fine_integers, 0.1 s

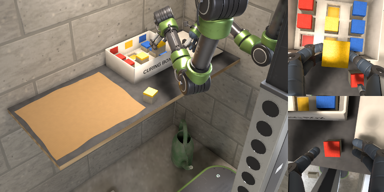R 476 -146 111, 19 19 -96, 14 -98 -17, 66, tips 0 -42 145, 12 41 146, -12 41 146. L 562 -23 158, 42 0 -91, 1 -100 1, 43, tips 0 30 144, 12 -30 146, -12 -30 146. Base. Camera -476 1037 1025, 57 -53 -63, -67 -74 1
47608,-14580,11087,-29351,-1815,-3092,6599,0,-4202,14502,1152,4130,14633,-1152,4084,14620,56241,-2306,15832,30650,101,6698,4339,0,3012,14418,1151,-3040,14588,-1152,-3033,14590,0,0,0

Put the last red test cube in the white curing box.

45508,-12591,9576,-28515,-2099,-2859,6649,0,-4195,14494,1152,4163,14634,-1151,4117,14622,62839,-1474,16036,30631,115,6769,2843,0,8,13211,1151,-431,13789,-1152,-425,13790,8,9,0
